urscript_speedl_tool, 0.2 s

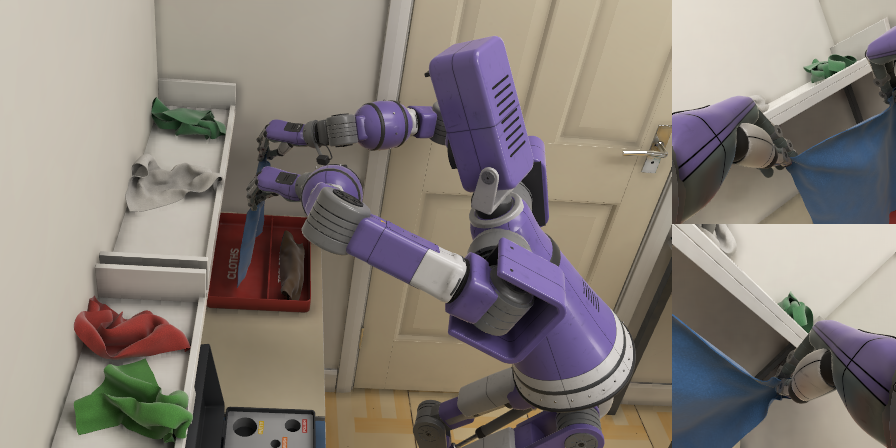R -79 1021 1643, -43 86 26, -86 -48 16, 0, tips 13 45 123, 21 50 126, 2 49 127, -13 46 122. L -74 1009 1446, -41 86 31, 85 48 -21, 0, tips 14 -50 123, 24 -52 126, 4 -51 126, -13 -47 122. Base. Camera 1305, 6 59 80, 100 -9 0

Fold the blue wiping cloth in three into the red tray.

speedl(in_tool([0.002, -0.017, 0.016, -0.02, -0.02, 0.01]), a=5) # right
rq_move(255) # right
set_thumb([0.000, 0.000, 0.000]) # right
set_index([0.000, 0.000, 0.000]) # right
set_middle([0.000, 0.000, 0.000]) # right
set_ring([0.000, 0.000, 0.000]) # right
speedl(in_tool([-0.004, 0.016, 0.017, 0.01, 0.01, 0.01]), a=5) # left
rq_move(255) # left
set_thumb([0.000, 0.000, 0.000]) # left
set_index([0.000, 0.000, 0.000]) # left
set_middle([0.000, 0.000, 0.000]) # left
set_ring([0.000, 0.000, 0.000]) # left
set_base([0.000, 0.000, 0.00])
